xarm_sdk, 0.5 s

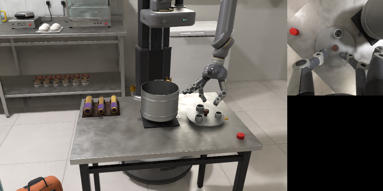R 563 59 99, 17 -23 -96, -80 -60 0, 35, tips 0 -36 175, 30 120 161, 0 23 176, -30 119 162. Camera 1548 -587 663, -86 27 -43, 30 95 0
arm.set_servo_cartesian([563.3, 58.9, 98.9, 180.0, -16.5, -53.3])
arm.set_gripper_position(197)
arm.move_thumb(0.0, -35.9, 175.0)
arm.move_index(30.3, 120.2, 161.0)
arm.move_middle(0.0, 22.8, 176.0)
arm.move_ring(-30.3, 119.1, 161.9)

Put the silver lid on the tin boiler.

arm.set_servo_cartesian([564.4, 57.6, 92.7, 180.1, -16.5, -53.1])
arm.set_gripper_position(211)
arm.move_thumb(0.0, -31.4, 176.3)
arm.move_index(30.3, 125.0, 157.3)
arm.move_middle(0.0, 29.9, 177.9)
arm.move_ring(-30.3, 125.2, 156.2)
